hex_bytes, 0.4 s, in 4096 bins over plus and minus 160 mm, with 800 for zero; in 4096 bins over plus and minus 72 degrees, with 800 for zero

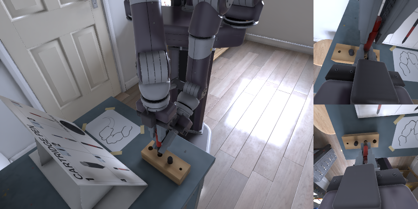R -19 435 349, 0 100 0, -84 0 55, 15. L -18 505 352, -55 51 -65, -76 0 64, 15. Base. Camera 584, -4 67 74, 100 5 0

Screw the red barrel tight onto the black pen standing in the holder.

8067FF80280F805D36EA2800800800800800800E84800800800
